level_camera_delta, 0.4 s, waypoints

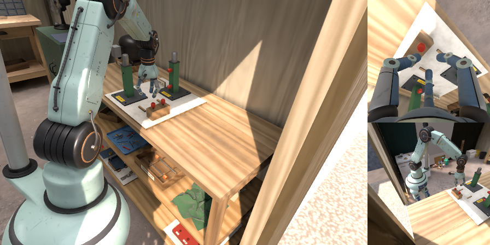R -140 493 940, 0 100 3, -79 -2 61, 38, tips 0 -27 147, 23 14 147, -23 14 146. Base. Camera 630, 3 57 82, 100 -5 0

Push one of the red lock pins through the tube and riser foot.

R515518484497500500501t500499500i501501500m499501500
